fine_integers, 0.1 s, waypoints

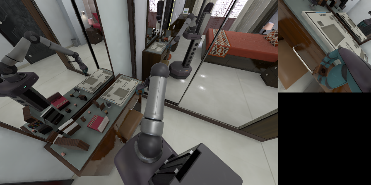R 515 -301 23, 1 0 -100, 69 73 1, 23, tips 15 26 125, 24 64 126, 7 64 126, -10 43 56, -22 42 51. Base. Head -38 48. Camera 4 104 776, 53 -41 -75, -61 -79 0
51502,-30057,2303,11595,29122,84,2313,1533,2602,12454,2398,6411,12560,693,6420,12569,-979,4284,5556,-2173,4151,5104,0,0,0,-6567,8430

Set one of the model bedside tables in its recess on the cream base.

52063,-29984,3103,13321,28288,44,851,1682,4031,12061,2280,5627,12347,619,5681,12300,-990,4307,5520,-2102,4057,5189,21,-25,11,-6550,8427
